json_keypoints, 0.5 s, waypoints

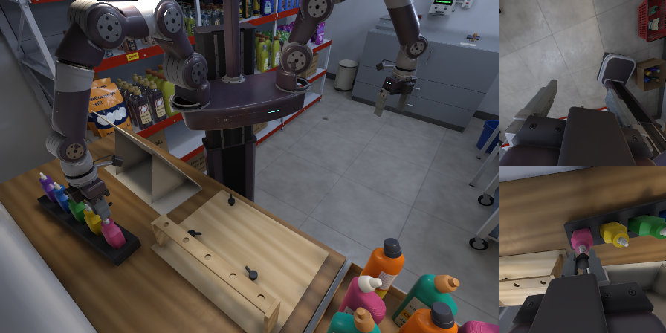R 267 -507 179, 0 1 -100, -83 -55 0, 24. L 239 498 295, 0 0 -100, 0 -100 0, 94. Base. Camera 889 -309 762, -72 29 -64, 36 93 1
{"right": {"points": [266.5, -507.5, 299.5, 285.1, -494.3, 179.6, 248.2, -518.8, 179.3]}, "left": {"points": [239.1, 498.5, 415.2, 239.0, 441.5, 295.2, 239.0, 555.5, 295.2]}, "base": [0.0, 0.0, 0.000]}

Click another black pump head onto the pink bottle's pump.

{"right": {"points": [266.5, -507.5, 291.5, 275.0, -501.0, 171.5, 258.3, -512.1, 171.4]}, "left": {"points": [239.1, 499.3, 414.7, 239.0, 442.1, 294.8, 239.0, 556.1, 294.7]}, "base": [-0.1, -0.1, 0.000]}
